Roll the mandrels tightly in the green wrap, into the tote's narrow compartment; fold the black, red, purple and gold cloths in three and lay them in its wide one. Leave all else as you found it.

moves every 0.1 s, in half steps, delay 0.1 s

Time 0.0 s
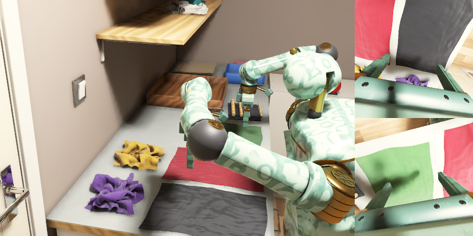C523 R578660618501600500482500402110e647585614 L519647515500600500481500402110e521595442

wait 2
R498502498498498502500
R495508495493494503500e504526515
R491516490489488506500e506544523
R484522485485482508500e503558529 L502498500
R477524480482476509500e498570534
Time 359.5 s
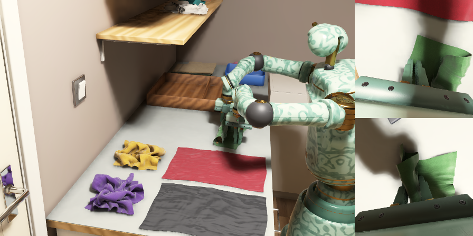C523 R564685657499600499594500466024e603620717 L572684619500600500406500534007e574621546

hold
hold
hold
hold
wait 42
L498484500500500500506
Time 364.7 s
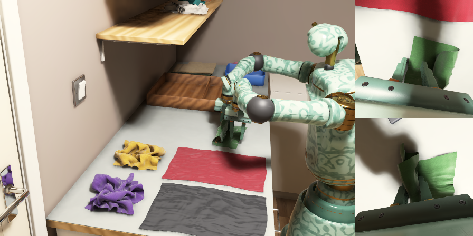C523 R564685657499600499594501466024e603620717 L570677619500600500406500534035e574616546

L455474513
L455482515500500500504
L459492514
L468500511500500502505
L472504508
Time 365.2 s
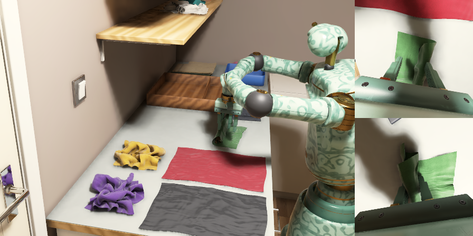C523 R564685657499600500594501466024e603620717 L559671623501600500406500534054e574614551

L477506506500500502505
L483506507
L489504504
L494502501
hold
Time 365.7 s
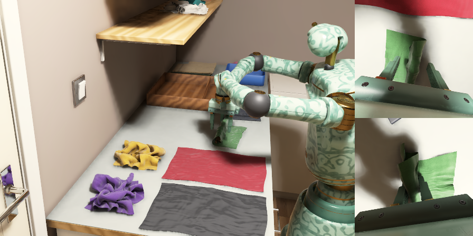C523 R564685657499600500594501466024e603620717 L553672625500600500406500534064e573615554

hold
hold
L502506502500498500497
L501512504500498500495
L501518504
L503522505
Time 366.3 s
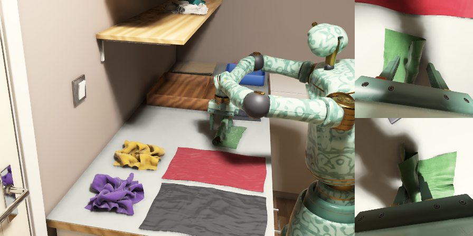C523 R564685657499600500594501466024e603620717 L553673625500600500406500533064e573616555

L503526505
L503526507
L503524507500500498495
L501522504500500498493
L502518502500500500500
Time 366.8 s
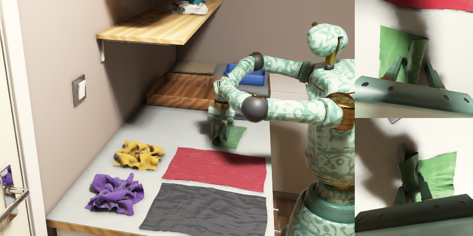C523 R564685657499600500594501466024e603620717 L553680626500600500406500533054e572620556

L502514502
hold
hold
hold
L502498500500500500497
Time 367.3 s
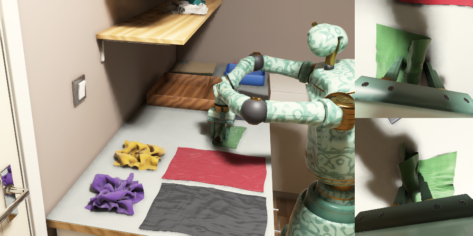C523 R564685657499600500594501466024e603620717 L554683627500600500406500533052e572623557

hold
L502500500500502500497
hold
L500500498500500500497
hold
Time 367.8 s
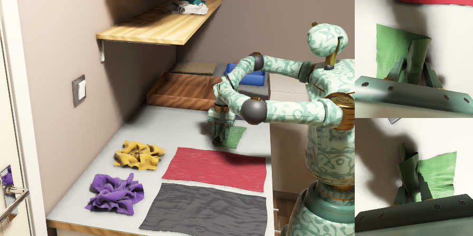C523 R564685657499600500594501466024e603620717 L554683627500600500406500534046e572623557

L502500500500500500497
L502500500
L502500500500500500497
hold
L500498500500500500497
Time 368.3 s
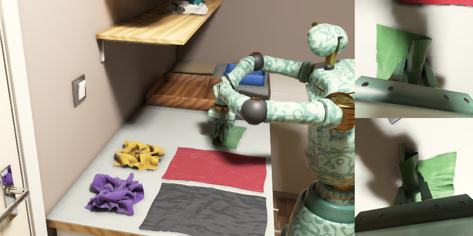C523 R564685657499600500594501466024e603620717 L554684627500600500406500534037e572623557

hold
L500500500500500500497
L502500500
L502500500500500500497
hold
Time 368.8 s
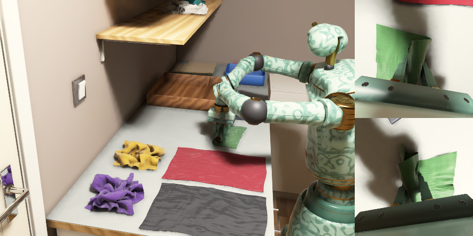C523 R564685657499600500594501466024e603620717 L554684627501600500406501534031e572623557

L500500498500500500497
hold
hold
L502500500
hold
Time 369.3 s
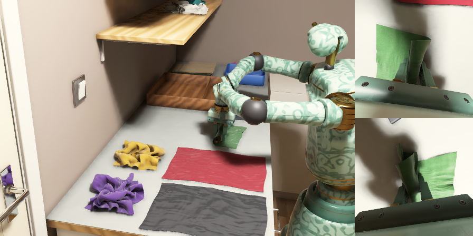C523 R564685657499600499594501466024e603620717 L554683627500600500406500534026e572623556

hold
L502500500500500500497
hold
L500500500500500500497
L502500498
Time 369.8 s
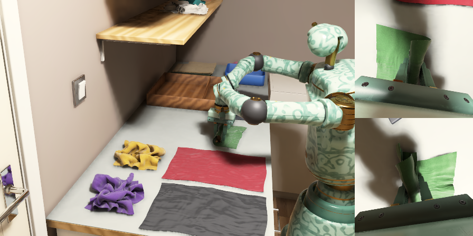C523 R564685657499600500594501466023e603620717 L554683627500600500406500534025e572623557

hold
hold
hold
hold
hold
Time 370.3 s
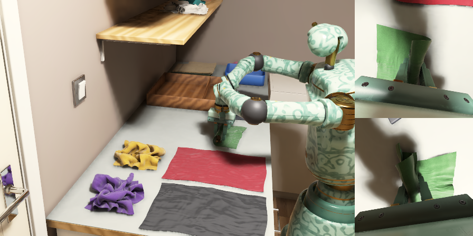C523 R564685657499600500594501466023e603620717 L554683627500600500406500534024e572623556

hold
R500500500500500500504
hold
hold
hold
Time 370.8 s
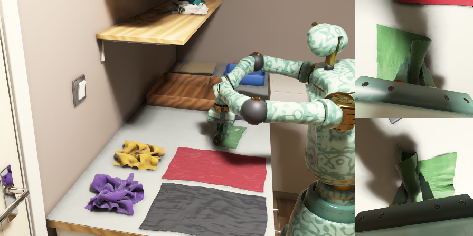C523 R564685657499600499594501466027e603620717 L554683627500600500406500534024e572623556

R502498500500500500506
hold
R500498500500500500505
hold
R502498498500500500506
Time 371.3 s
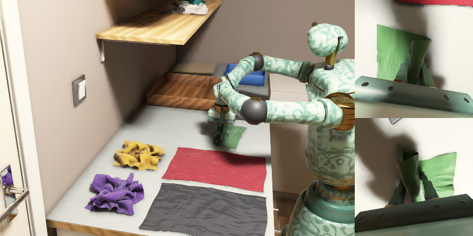C523 R564685657499600499594500466038e603620717 L554683627500600500406500534024e572623556

hold
R502494500
R500482500
R500470500
R502458500
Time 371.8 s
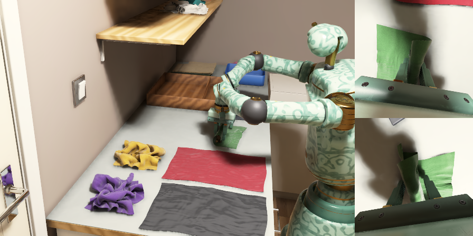C523 R564683657499600499594500466044e603619717 L554683627500600500406500534024e572623556

R504454501
R504458501
R504472499500502500500
R504484499500506500500
R508492501500510500500
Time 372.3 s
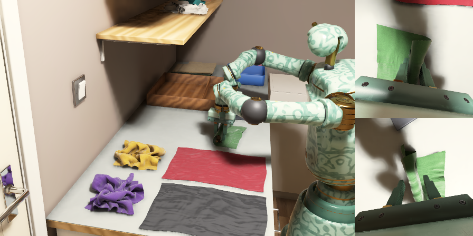C523 R565673657499600499594501465044e604613718 L554683627500600500406500534024e572623556

R510494502502514502500
R512494500502518502500
R514496498500524502500
R514496498498528502500
R516496499499532504500
